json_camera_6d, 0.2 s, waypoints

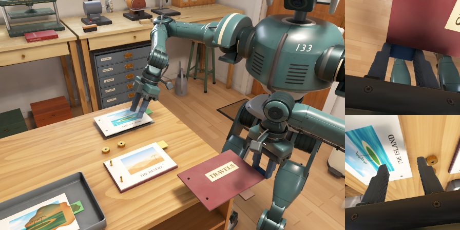R -134 -13 996, -40 88 28, 54 47 -70, 44. L 254 154 758, -1 84 55, -55 -46 70, 35. Base. Camera 617, 1 -84 -55
{"right": {"position": [-0.134, -0.013, 0.996], "rotation": [0.741, 0.126, 0.660, 0.543, 0.466, -0.698], "gripper": 0.044}, "left": {"position": [0.254, 0.154, 0.758], "rotation": [-0.838, 0.289, -0.463, -0.545, -0.464, 0.698], "gripper": 0.035}, "base": [0.000, 0.000, 0.000]}

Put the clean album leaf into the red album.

{"right": {"position": [-0.118, -0.037, 1.037], "rotation": [0.754, 0.103, 0.649, 0.539, 0.467, -0.701], "gripper": 0.044}, "left": {"position": [0.254, 0.154, 0.757], "rotation": [-0.838, 0.283, -0.466, -0.545, -0.466, 0.697], "gripper": 0.020}, "base": [0.000, 0.000, 0.000]}
